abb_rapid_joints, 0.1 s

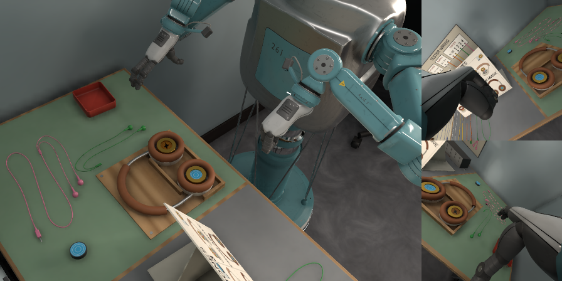R joints 28 34 -12 144 31 -114 37, 408 -241 169, 0 0 -100, 100 0 0, 96, tips 15 -36 107, 21 130 107, 4 130 108. L joints 87 47 -66 137 59 -103 80, 428 162 242, 0 0 -100, -100 0 0, 0, tips 23 -46 83, 17 -52 126, 6 -44 75. Torso joints 293. Base. Camera 1021 445 969, -52 -40 -75, -69 71 10
T_ROB_R: MoveAbsJ [28.4,34.1,-11.9,143.8,30.9,-114.4,37.3], vmax, fine, tool0;
T_ROB_R: g_MoveTo 96.0;
T_ROB_R: Set_thumb [15.3,-36.0,106.6];
T_ROB_R: Set_index [21.3,129.9,107.0];
T_ROB_R: Set_middle [3.9,130.3,108.3];
T_ROB_L: MoveAbsJ [87.0,46.9,-65.9,137.0,58.7,-102.7,79.6], vmax, fine, tool0;
T_ROB_L: g_MoveTo 0.0;
T_ROB_L: Set_thumb [23.4,-46.5,83.1];
T_ROB_L: Set_index [16.7,-52.0,125.8];
T_ROB_L: Set_middle [6.0,-43.9,75.1];
Set_torso [292.6];
Set_base [0.0,0.0,0.0];

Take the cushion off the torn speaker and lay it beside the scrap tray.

T_ROB_R: MoveAbsJ [29.0,33.7,-12.7,143.7,30.5,-114.9,37.6], vmax, fine, tool0;
T_ROB_R: Set_thumb [15.2,-36.3,106.3];
T_ROB_R: Set_index [21.2,129.3,107.7];
T_ROB_R: Set_middle [4.0,129.6,108.9];
T_ROB_L: MoveAbsJ [86.7,47.7,-65.7,137.0,58.7,-102.2,79.1], vmax, fine, tool0;
T_ROB_L: Set_thumb [21.5,-44.6,82.1];
T_ROB_L: Set_index [17.3,-48.2,124.7];
T_ROB_L: Set_middle [5.9,-43.8,74.9];
Set_base [1.2,6.2,0.1];
